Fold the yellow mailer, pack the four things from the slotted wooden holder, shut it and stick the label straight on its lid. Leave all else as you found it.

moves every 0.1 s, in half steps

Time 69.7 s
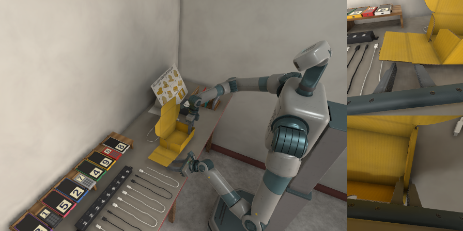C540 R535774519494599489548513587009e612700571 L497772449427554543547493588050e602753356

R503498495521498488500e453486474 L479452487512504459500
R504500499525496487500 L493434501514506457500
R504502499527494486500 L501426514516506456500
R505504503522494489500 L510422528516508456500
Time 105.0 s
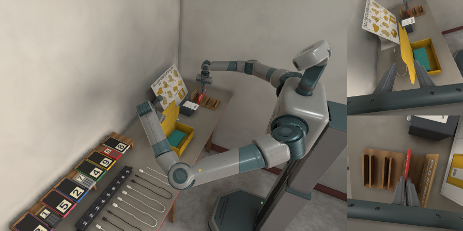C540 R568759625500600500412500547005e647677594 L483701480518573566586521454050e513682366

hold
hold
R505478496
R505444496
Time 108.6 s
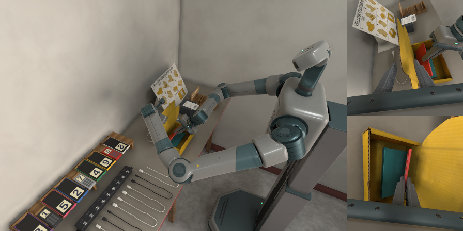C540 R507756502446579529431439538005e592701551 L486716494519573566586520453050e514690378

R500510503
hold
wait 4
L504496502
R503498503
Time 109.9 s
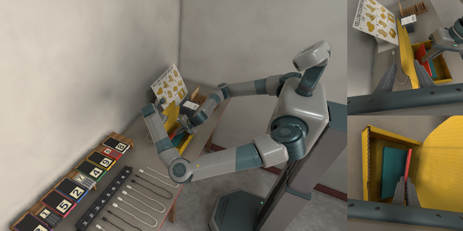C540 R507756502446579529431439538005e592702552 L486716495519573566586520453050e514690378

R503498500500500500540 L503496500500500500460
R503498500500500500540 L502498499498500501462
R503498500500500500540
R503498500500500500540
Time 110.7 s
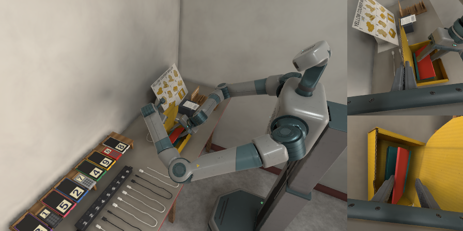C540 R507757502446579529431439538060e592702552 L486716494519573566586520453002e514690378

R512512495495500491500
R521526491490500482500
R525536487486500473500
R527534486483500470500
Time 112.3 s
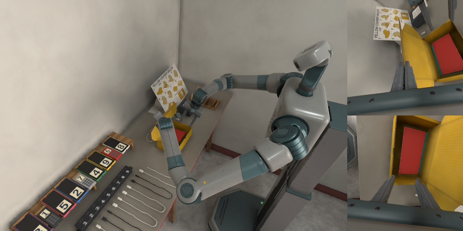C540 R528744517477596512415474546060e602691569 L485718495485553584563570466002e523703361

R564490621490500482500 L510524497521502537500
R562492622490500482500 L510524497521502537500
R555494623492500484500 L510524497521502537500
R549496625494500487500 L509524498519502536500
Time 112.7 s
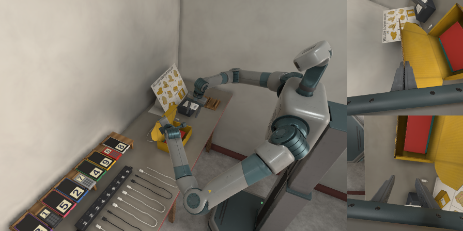C540 R538743538487599507413485547060e617686581 L486719495474536590543587477002e531712356

R542498626495500488500 L507524496518502537500
R536500628497500490500 L507524496518502537500
R527502630496498493500 L507524496518502537500
R521504633498498494500 L506524498519502536500
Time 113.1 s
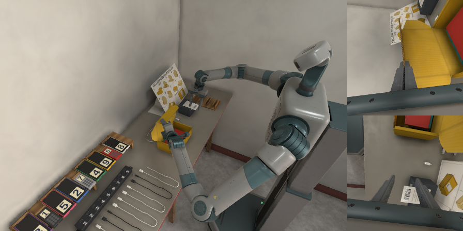C540 R545743560493600504412492547060e629682588 L487720494467517593520597490002e539721353

R518506635499498496500 L504526499519502536500
R516506635500498497500 L504526499519502536500
R517506637500498497500e524478514 L504524499518502537500
R517506634500498497500e515478511 L504524499516502536500
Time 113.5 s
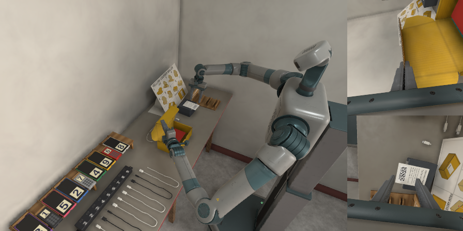C540 R547745584496600502411495546060e635679591 L487722494466495594495600503002e544725353

R517506634500498497500 L503524500516502536500
R517506634500498497500 L502524499517500533500
R516506635500498497500 L503520500506500513500
R516506635500498497500 L504514499493500488500
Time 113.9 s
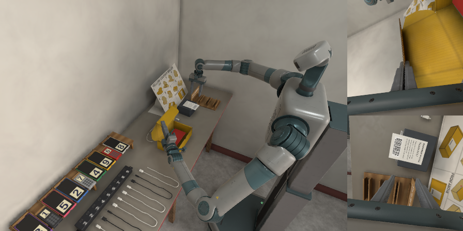C540 R550746607498600501411498545060e636676592 L487723495469478593474596514002e545727356

R516508632500496497500 L504510499482500468500
R516510627500496497500 L506508498479500463500
R513524604500498497500 L506508498479500463500
R510542572 L504508499479502463500
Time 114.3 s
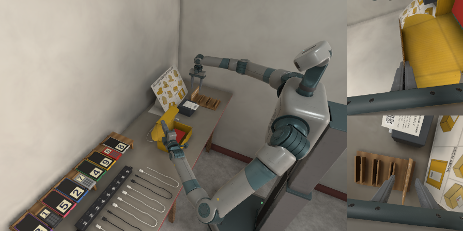C540 R553748629499600499410500543060e628674590 L487722494466493594491599505002e545726353

R505560537 L506506498478502461500
R501570514 L507504496478502461500e479476497
R500554503 L511502494478502461500e479478499
R500530497 L513500494478502461500e476476502
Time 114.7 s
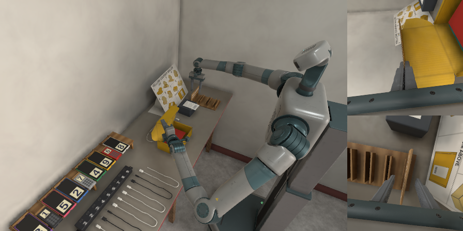C540 R553759634500600499410501543060e623678586 L487721494467511594512599493002e542723352

L516498492478502461500e468470503
L518496490478502461500e464464504
L521494491479500463500e464462504
L522492489481500464500e465462505
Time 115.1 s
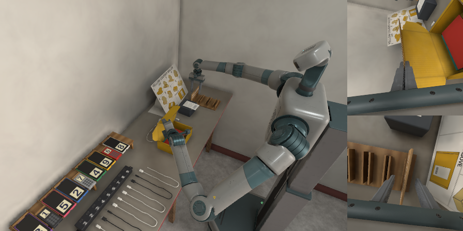C540 R553760634500600500410500543060e623679586 L489719493472529591534592481002e537718353

L518494490487500475500e475474505
Le487486506
hold
L503498497
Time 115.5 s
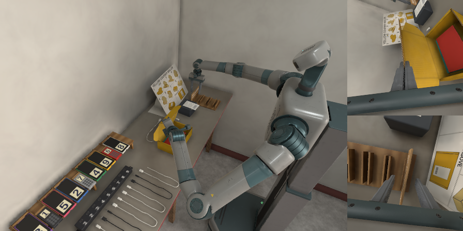C540 R553760634500600500410500543060e623679586 L491719492475537589544587476002e534715353

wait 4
R502498496 L502498496
R501498494
hold
hold
R502496496 L500500497
hold
hold
R502496496500500500460
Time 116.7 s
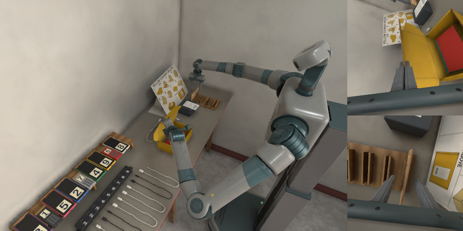C540 R553760634500600500410500543060e623679586 L491719492475537590544587476002e534714353

R502496496500500500460
R502496496500500500460
R502498496500500500473
hold
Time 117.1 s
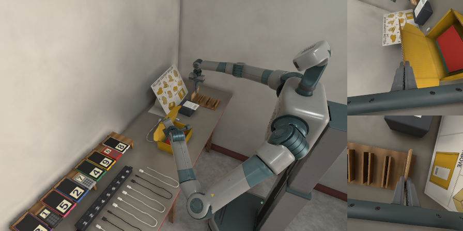C540 R553760634500600500410500543005e623679586 L491719492475537590543587476002e534714353

R503498497
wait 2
R503480497
R502446496
R504418486501500502500
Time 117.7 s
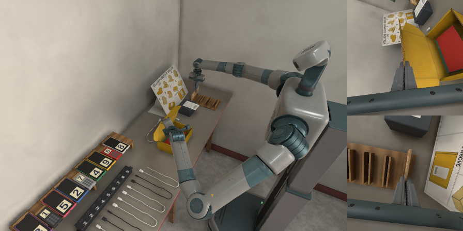C540 R553758634500600500410500543005e624678587 L491719492475537590543587476002e534714353

R506408464502502506500e555466529
R513414440505504509500e582470533
R516420419506506513500
R518424402507506518500
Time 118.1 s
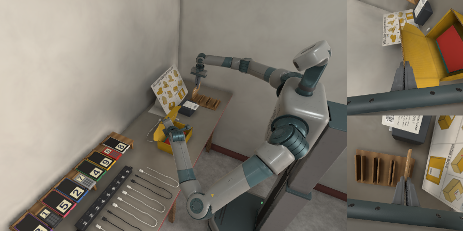C540 R554743626495600504411494545005e638672593 L491719492475537590543587476002e534714353

R508438390507506518500
R494456380506504516500
R476476374503502513500
R466490370503500510500
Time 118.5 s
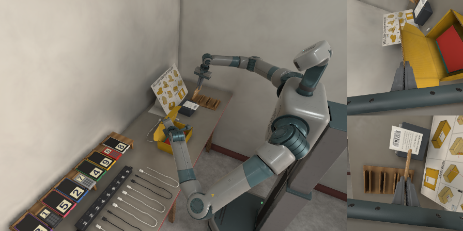C540 R554735607486599509413483547005e649671596 L491719492475537590543587476002e534714353

R460498370503500510500
R459498368505500512500
R459500368505500512500
R460500367505500512500e448520484
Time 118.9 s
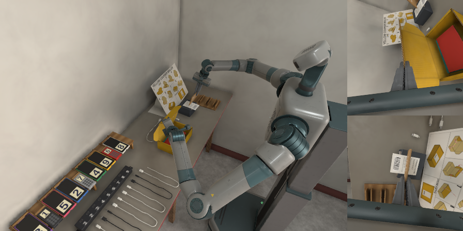C540 R547735585479597512415476547005e645675594 L491719492475537590543587476002e534714353

R459500368505500512500
R460498370505500512500
R460498370505498512500
R460498370506498511500
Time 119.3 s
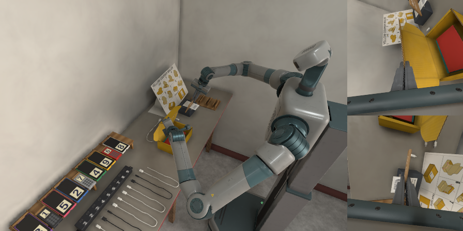C540 R540735563473595515417469546005e635679591 L491719492475537590543587476002e534714353

R457500372507500512500
R452504373506500513500
R446508376507500515500
R443510378508500516500
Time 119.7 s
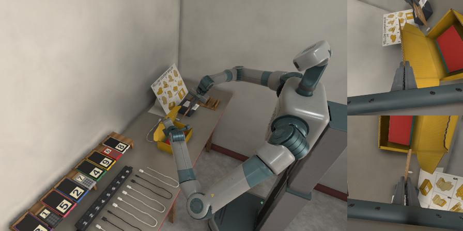C540 R532736542466592519419461544005e620685583 L491719492475537590543587476002e534714353

R439512379511500520500
R438512380509500521500
R438512380509498521500
R439512382509500521500e416532414
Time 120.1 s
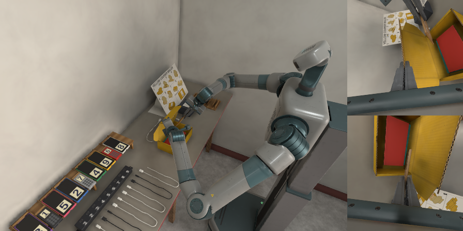C540 R521738521456586524424450542005e605692570 L491719492475537590543587476002e534714353

R442516389511500520500
R444526401510500518500
R454548429
R463568458504498507500
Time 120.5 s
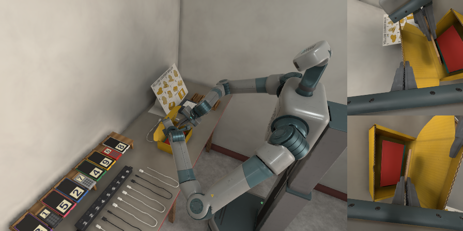C540 R511743504447580529430440538005e593698555 L491719492475537590543587477002e534714353

R476576484
R483568498
R493544504 L502500499
hold
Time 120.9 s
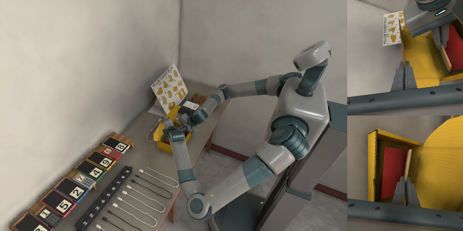C540 R507755502446579529430439538005e593704551 L491719492475537590543587476002e534714353

R501504502
hold
hold
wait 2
R503500503
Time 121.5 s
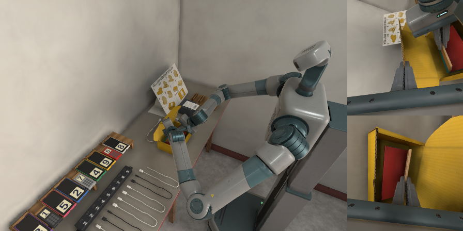C540 R507756502446579529430439538005e594704551 L491719492475537590543587476002e534714353

hold
hold
hold
R503498500500502500540 L502500499499500498540
R503498500500502500540 L502500499499500498540
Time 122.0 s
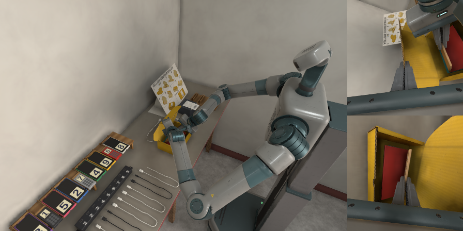C540 R507756503446579529430439538017e594704551 L491719492475537590544587476011e534714353

R503498500500500500540 L502498499500500500540
R503498500500500500515 L503496500498500501519
hold
hold
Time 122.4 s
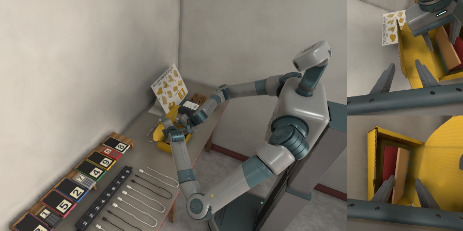C540 R507756503446579529430439538060e594704551 L491719491475538589544587476060e534714353

R503500500 L506494495
R509512495495500491500 L513484469
R518524490489500480500 L520472439
R524528488486500473500 L522466423499498496500
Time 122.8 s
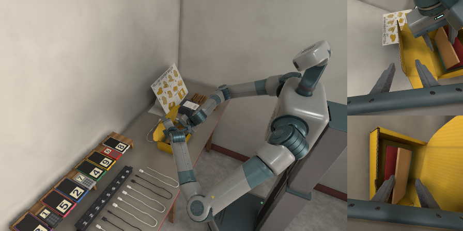C540 R508758502450582527428443539060e594704551 L492717487475538589544587476060e534713348

R525526487483500470500 L519470425496496493500
R525522487483500470500e489490496 L505482447492492484500
R525514490484500472500 L491494471487490475500
R525478490 L483504488483488467500
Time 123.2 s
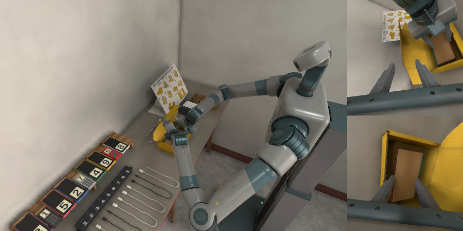C540 R512762500465592519419461544060e592703550 L493713477475543587552582474060e535707340

R525440490495500494500 L479508494480486467500
R524408488501500504500 L482508494479484465500
R526402497502500506500 L484506493479484465500
R534420532493502504500 L484508493481484464500
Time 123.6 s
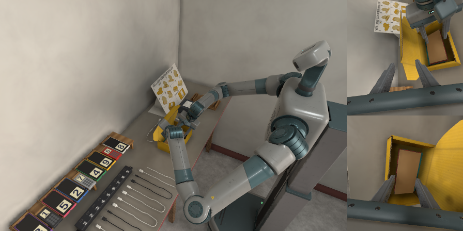C540 R516750498467593518419462544060e591699552 L489715475478557579570566471060e529703345

R541442575480504501500 L481508492479484465500
R549462610472506500500 L481508495479484465500
R553468620469506500500 L482506497479484465500
R552466620467506498500 L482506494480484467500
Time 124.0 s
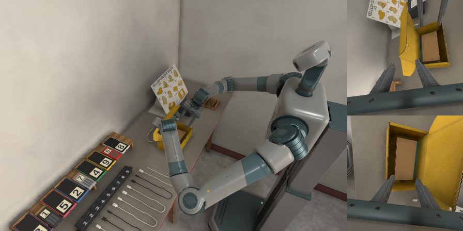C540 R523742513466594506420468551060e605696568 L486717474485570570584546472060e524699352

R547462614467506498500 L482506491480484467500
R528458604466508500500 L483506488480484467500
R507452590464512501500 L484506490481484464500
R479442575464516501500 L482504491481484464500
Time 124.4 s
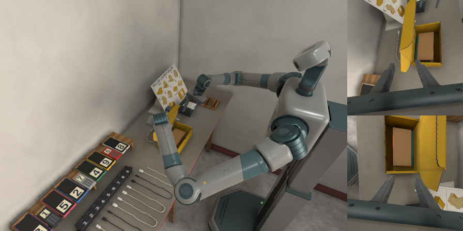C540 R529735531467594489423480560060e622691581 L482718473494580560594525476060e519694359

R457436561462520501500 L484506493480484467500
R441436548462520501500 L486512499483486470500
R439444540464520501500 L490520503485488476500
R445472522473514502500 L496534517490492482500
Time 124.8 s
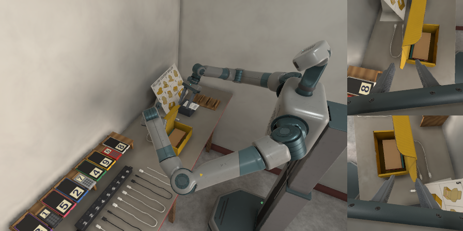C540 R520725541465589472430495572060e622688583 L479721473505585552598504483060e516690367

R454506504483510501500 L500548528
R463540487 L505558540497498497500
R468556477 L505560540
R481544480 L503542529
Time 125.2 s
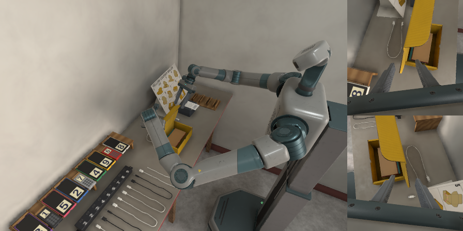C540 R512729541464587466433501575060e618691579 L479730479508587549599499485060e516694374

R490522488 L501520514
R499504496
hold
hold
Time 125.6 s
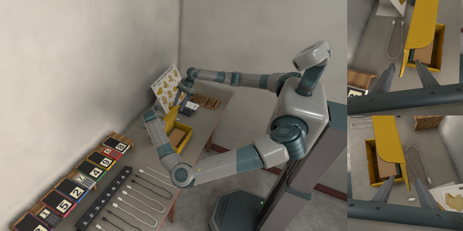C540 R511732539463587467433500575060e618693578 L479733481508587549599500485060e517695376

hold
R503498500500500500460 L502498499500500500460
R503498500500500500460 L502498499500500500460
R502498499500500500460 L503498497500500500460
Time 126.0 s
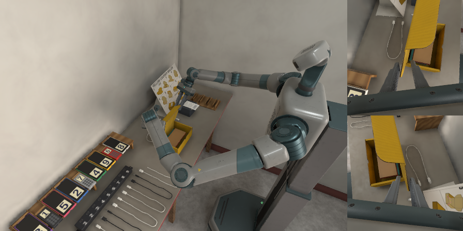C540 R511732539463587467434500575020e618693578 L479733481508587549599500485020e517695376

R503498497500500500480 L504498499500500500480
hold
hold
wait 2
R503498497500510500500 L503496497500490500500
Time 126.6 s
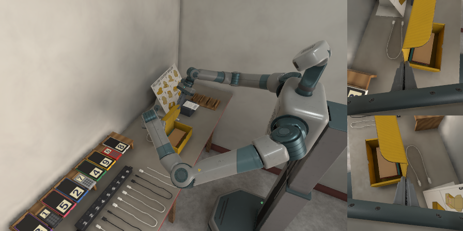C540 R511732539463587467433500575002e618693578 L480733481508587549599500485002e517695376

R506498495500524500500e508502504 L509496498500476500500
R508498491500538500500 L512496498500462500500
R510498490500544500500 L514496499500456500500
R510498490500546500500 L513496500500454500500
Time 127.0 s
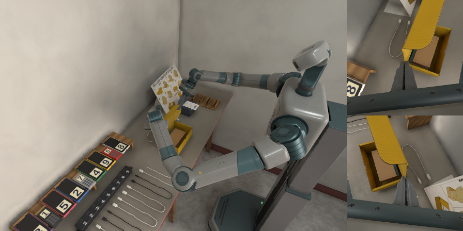C540 R512732538457587474448500585002e620694579 L481733481498587550600500503002e518697372

R507498489499546498500 L513496500500454500500
R505498488499546498500 L513498500500454500500
R505498488499548498500 L513498500500454497500
R505498488500548500500 L514498501500454500500
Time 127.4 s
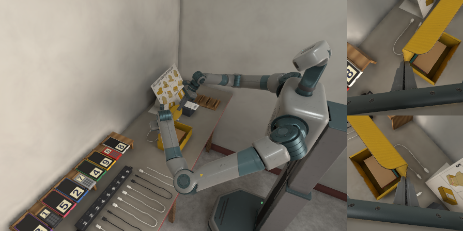C540 R513732536452586486473500596002e621696578 L483733481485586548595501530002e520701372

R507498486501548502500 L515498503501454502500
R509500485501546504500 L517500502503454503500
R510502484502544506500 L518500500505454506500
R513502484503542510500 L522502498506456508500
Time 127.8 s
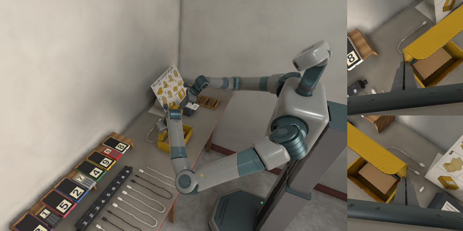C540 R513732534448585501501499600002e618700574 L485733482470585543584502555002e522705374

R513504484503542513500 L522502498509458511500
R514506483504542517500 L522504498510460512500
R514506483505540519500 L523506497513460515500
R517508483505538522500 L525508495516462516500
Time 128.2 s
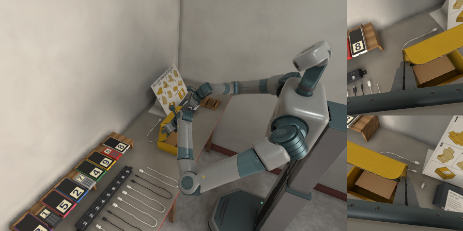C540 R515733531442580517525497597002e617707569 L489734482454580539568503574002e527712377

R519510482506536526500 L526510494518464519500
R522514482509532529500e514550467 L528512493521470522500
R524516482510526534500 L529516489522474526500
R527520483512520537500 L531520487524480529500
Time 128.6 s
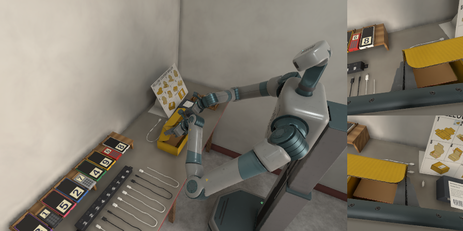C540 R518735528434568532543499590002e619716563 L493736481436568537552502585002e534722377

R528524484513516538500 L530524486525484531500
R528526484515512540500 L530528486525488534500
R528528487519508542500 L528530484525494536500e569552448
R527532488520504540500 L527534483523498538500e568546444
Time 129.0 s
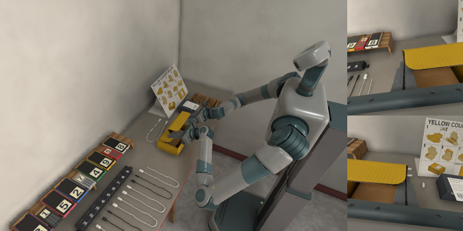C540 R522740525423548542549503587002e629726558 L498740479422547540545499589002e546732371

R525534490523502541500 L524536482523500541500e569540445
R524536491522502539500 L523538484522500539500e570538453
R522536492522502539500 L521538485522500539500e569536464
R517530496518502532500 L520534489518500532500e555528475
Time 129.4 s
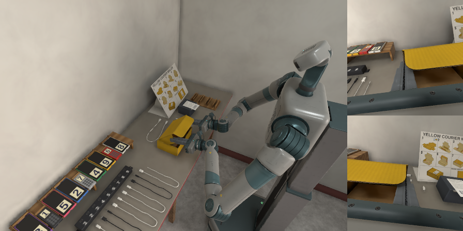C540 R526746522415522547549503587002e639733554 L501745477413522545546498589002e557738362

R512518498511502520500 Le534518488
hold
hold
hold
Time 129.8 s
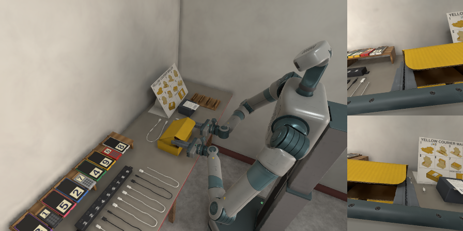C540 R527748522413513548549503587002e642735553 L502748477412512546546498589002e562741361

hold
L502502496502500499510
hold
hold
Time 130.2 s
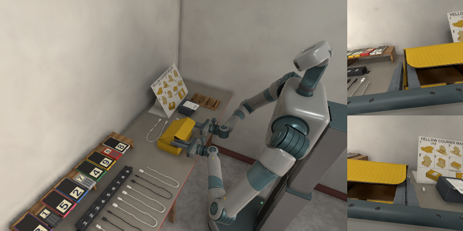C540 R527748522414513548549504587002e642735553 L502748476412512545546498589012e562741360

hold
L509500498
L534498482
L562496465
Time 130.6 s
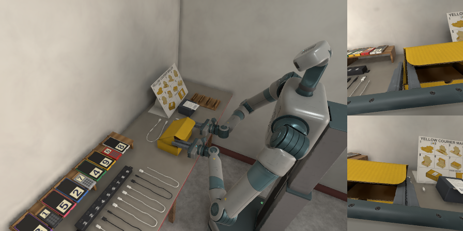C540 R527748522413514548549504587002e642735553 L505749475412513546546497589012e563741360

L565494454494504499500e521498454
L546488452487506497500
L502482459476510493500
L468478464468514490500
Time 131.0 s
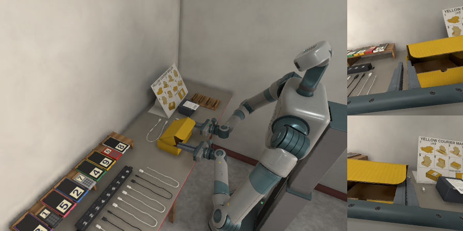C540 R527748522414513548549503587002e642735553 L511747467414519548549504587012e564739351

L446474469463516487500
L441474473462518485500e402414467
R502498499 L441476482462518485500
L437480493460518486500
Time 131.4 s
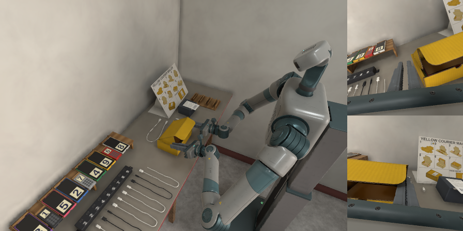C540 R527748522413513548549503587002e642735553 L501743463422537550559518579012e549726345

L434488508460518486500
L433494522460518486500
L430498535462518485500e413424549
L429500543460518483500
